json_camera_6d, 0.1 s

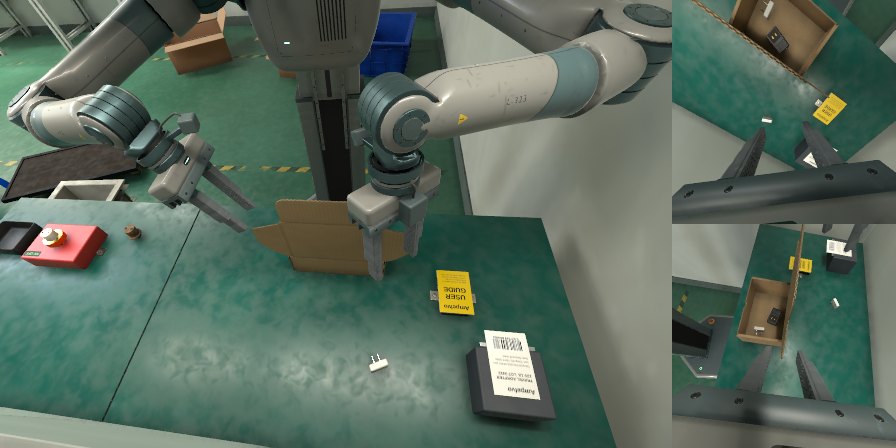R -188 -18 622, 54 54 65, -11 81 -58, 46. L 97 60 518, 12 70 70, 81 -47 34, 67. Base. Camera 1521, -8 -58 -81
{"right": {"position": [-0.188, -0.018, 0.622], "rotation": [0.837, -0.237, -0.493, -0.112, 0.808, -0.578], "gripper": 0.046}, "left": {"position": [0.097, 0.060, 0.518], "rotation": [-0.569, -0.530, 0.629, 0.814, -0.475, 0.336], "gripper": 0.067}, "base": [0.000, 0.000, 0.000]}

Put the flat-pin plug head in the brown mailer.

{"right": {"position": [-0.188, -0.018, 0.622], "rotation": [0.836, -0.237, -0.494, -0.112, 0.808, -0.578], "gripper": 0.046}, "left": {"position": [0.090, 0.137, 0.544], "rotation": [-0.441, -0.530, 0.724, 0.884, -0.396, 0.248], "gripper": 0.067}, "base": [0.000, 0.000, 0.000]}
